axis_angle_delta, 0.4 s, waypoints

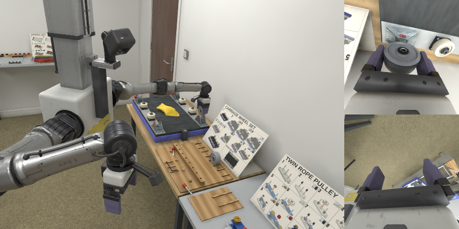R 407 -448 438, 0 0 -100, 0 -100 0, 94. L 509 710 169, 0 0 -100, -60 80 0, 75. Base. Camera 617 -883 932, -18 87 -46, 97 24 7

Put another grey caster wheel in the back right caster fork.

right position: 0.0 0.0 -0.1
left position: 0.0 0.0 -3.5; rotation: 0.04 -0.41 0.91 0.2; gripper: 6.6
base: 0.0 0.0 -0.1
